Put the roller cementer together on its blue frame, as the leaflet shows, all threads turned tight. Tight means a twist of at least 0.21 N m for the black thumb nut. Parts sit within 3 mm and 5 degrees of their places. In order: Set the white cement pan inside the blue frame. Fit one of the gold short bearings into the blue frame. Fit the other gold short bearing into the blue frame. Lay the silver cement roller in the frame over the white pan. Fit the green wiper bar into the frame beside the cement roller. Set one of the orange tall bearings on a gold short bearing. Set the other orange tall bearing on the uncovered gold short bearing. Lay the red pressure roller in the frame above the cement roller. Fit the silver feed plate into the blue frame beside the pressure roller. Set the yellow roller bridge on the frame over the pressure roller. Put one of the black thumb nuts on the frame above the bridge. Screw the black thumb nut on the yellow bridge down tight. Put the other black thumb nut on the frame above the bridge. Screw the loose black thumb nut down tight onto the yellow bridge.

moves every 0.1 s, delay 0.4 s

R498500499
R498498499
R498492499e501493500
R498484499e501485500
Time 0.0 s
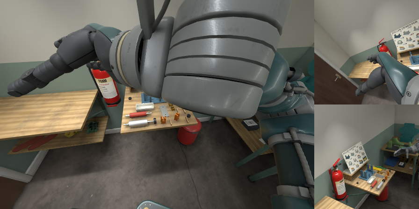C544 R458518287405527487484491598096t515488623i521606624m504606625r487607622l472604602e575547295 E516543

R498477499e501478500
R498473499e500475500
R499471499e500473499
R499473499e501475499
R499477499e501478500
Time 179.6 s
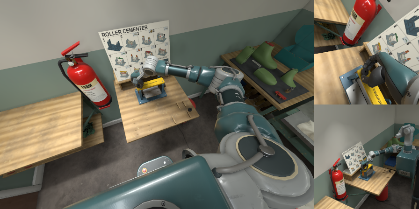C559 R468634362500600500418500557022t515529624i524565625m506565625r490542556l478542551e566579321 E481559

R500501498500518499500
R500501498500536499500
R500501498500547500500
R500501498500548500500
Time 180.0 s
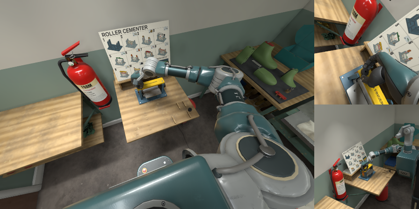C559 R468635362500600501418500557021t515529624i524565625m506565625r490543556l478542551e565579321 E481559

R500502498500548500500
R500502498500547499500e462514502
R500501498501547499500
R500501498501545499500
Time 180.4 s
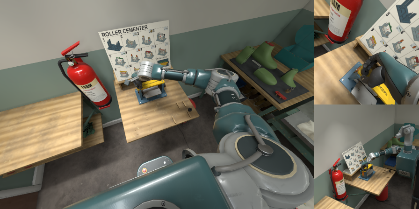C559 R468635362500600500453500588021t515529623i524565625m506565625r490543556l478542551e559585321 E481559

R500502497500530499500
R500501498500513499500
R501501498
hold
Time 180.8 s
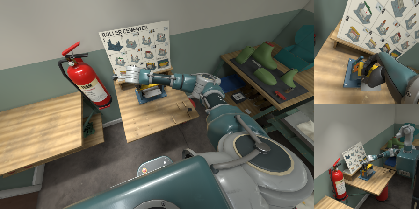C559 R468635362500600500515500599021t516529623i524565625m506565625r490543556l478542551e544591322 E481559

hold
Rt500503500i499498500m500499500
Rt499500500i500499500m500501500
Rt500499500i500501500
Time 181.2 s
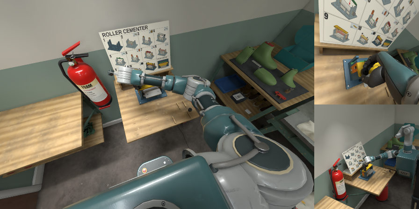C559 R468635362501600501533499594021t516529623i524565625m506565625r490543556l478542551e541592321 E481559

Rt500498500i500502500m500502500
R500501498t500498500i500502500m500502500
Rt500497500i500503500m500503500
Rm500503500
Ri500503500m500503500r500499501l500499501
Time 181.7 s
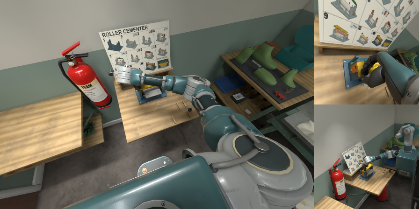C559 R468636362501600500533499594024t516527624i524567625m506566625r490543556l478542551e541592321 E481559

Rt500498500r500499502l500500503
Rm500502500r500498506l500499504
R499499499t500498501r500499504l501497504
R499498500500500501500r500497504l501498505
R499498501500490501500r500498503e511494503
R499498501500471501500t500499500r500499503
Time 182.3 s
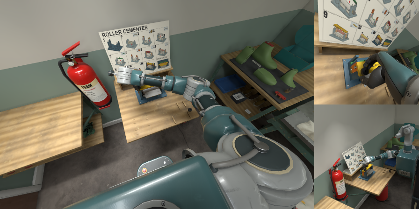C559 R468636362501600500533499594032t515524624i524571625m506571625r490542557l478541553e541592321 E481559

R500499500500455500500l501500502
R501498499500449500500r500500502
R500499499500449500500r500501502e540482498
R499498499500449501500
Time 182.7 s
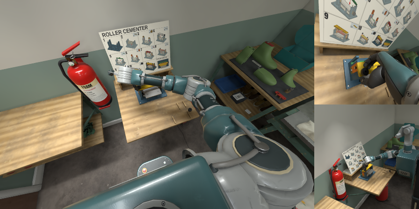C559 R468635362500600500524500597034t515522625i524571625m506572625r490539563l478539558e546590322 E481559

R498498499500450501500
R499498499501453501500
R499499500501456501500e508481504
R499499500500458501500
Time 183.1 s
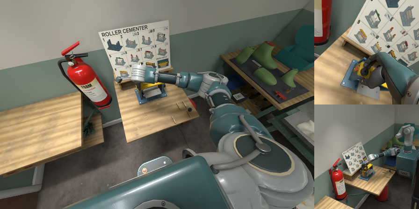C559 R468635362501600500457501590035t515522624i524571625m506572625r490540565l479539560e561583321 E481559

R499498500500459501500
R499499498500459501500
R499499498500457500500
R499500493500462500500
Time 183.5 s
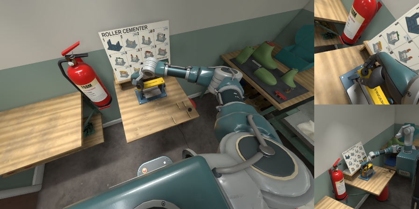C559 R467636362501600500412501547035t515522624i524571625m506572625r490540566l479539560e565577322 E481559

R501499482500477501500
R507500475
R515499481
R516499497
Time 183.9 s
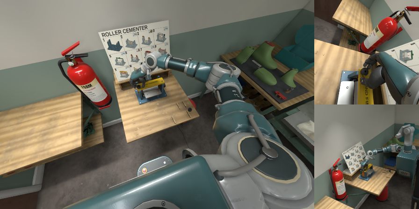C559 R468635362501600500400501491035t515522624i524571625m506572625r490540566l479539560e558578324 E481559

R506499517
R495500531e477497509
R490500540m499498500
R488501537m498492499
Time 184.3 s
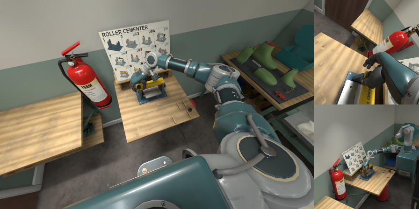C559 R472635355500600500402500478035t515522624i524571625m506572625r490540566l479539560e564579322 E481559

R477500518i498495499
R471499493m500499500
R481498473m500501500
R499499463501500499500
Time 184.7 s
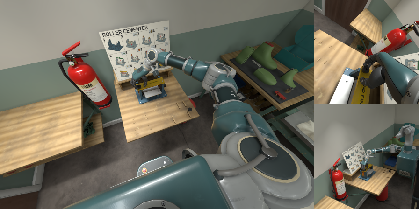C559 R470635367499600499403499478038t515522624i526577626m506573625r490540566l479539560e554578326 E481559

R509500460e528499494
R513500463e527497494
R522499480t510509500
R528499504t503504500
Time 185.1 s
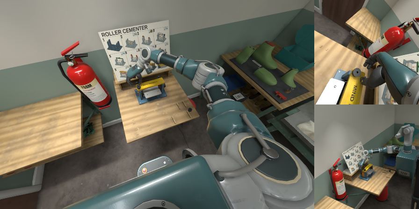C559 R463635364500600500402500478036t511521624i524571625m506571625r490540566l479539560e554578325 E481559

R517500524t500501500
R499500534
R490501540
R487501536m498491499
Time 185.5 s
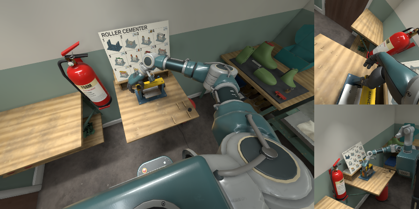C559 R470635354500600500402500478035t516522624i524571625m506572625r490540566l479539560e564578323 E481559

R477500517
R471499493i499497500m500499500
R482498473e502499500
R499499463e522499496
